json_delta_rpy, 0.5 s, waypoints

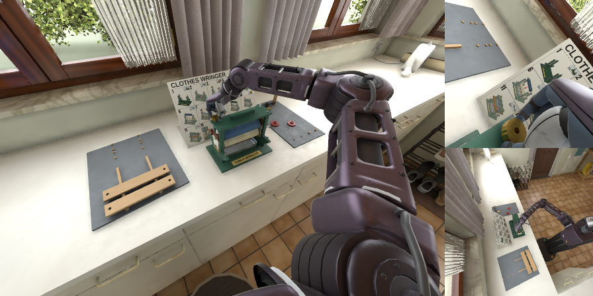R 576 -252 206, 0 -1 -100, 90 44 -1, 11, tips 12 23 104, 12 56 105, 6 36 60, -8 34 54, -18 33 49. Base. Head -28 46. Camera 122 -41 560, 61 -32 -72, -47 -88 0

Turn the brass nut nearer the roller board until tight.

{"arm": {"position": {"x": 1.4, "y": -0.1, "z": 0.5}, "rotation": {"roll": 0.3, "pitch": -0.3, "yaw": -62.4}, "grip": 0.00, "thumb": {"thumb_x": 3.7, "thumb_y": 19.3, "thumb_z": -5.7}, "index": {"index_x": 3.2, "index_y": -18.4, "index_z": -6.0}, "middle": {"middle_x": 0.0, "middle_y": 0.1, "middle_z": -5.2}, "ring": {"ring_x": 0.0, "ring_y": -0.2, "ring_z": -3.5}, "little": {"little_x": 0.9, "little_y": 0.0, "little_z": -2.6}}, "base": {"forward": 0.0, "left": -0.2, "turn_left": 0.0}}
